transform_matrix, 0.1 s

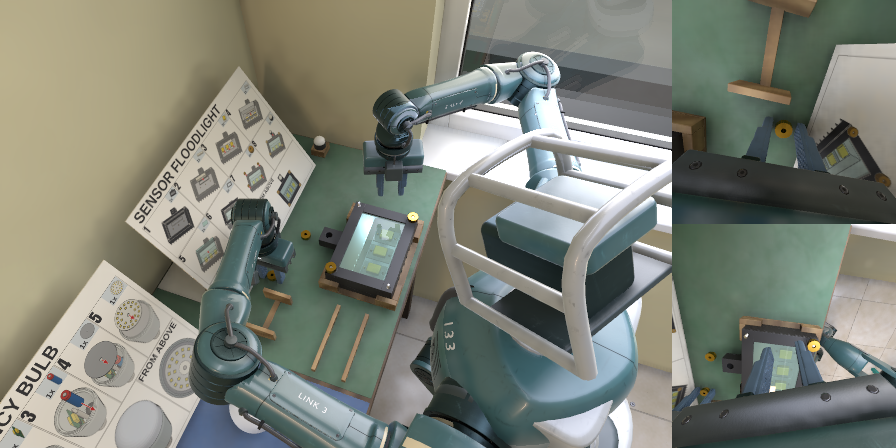R 372 -238 902, 0 0 -100, -84 -54 0, 30. L 513 9 795, -1 0 -100, 98 21 -1, 30. Base. Camera 77 351 1721, 34 -46 -82, -84 -54 -5
right matrix: 0.542 -0.841 0.002 0.372 -0.841 -0.542 0.002 -0.238 0.000 -0.002 -1.000 0.902; gripper: 0.030
left matrix: -0.205 0.979 -0.006 0.513 0.979 0.205 0.001 0.009 0.002 -0.005 -1.000 0.795; gripper: 0.030
base: 0.000 0.000 0.000

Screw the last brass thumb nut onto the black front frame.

left matrix: -0.205 0.979 0.002 0.513 0.979 0.205 0.005 0.009 0.004 0.003 -1.000 0.795; gripper: 0.017
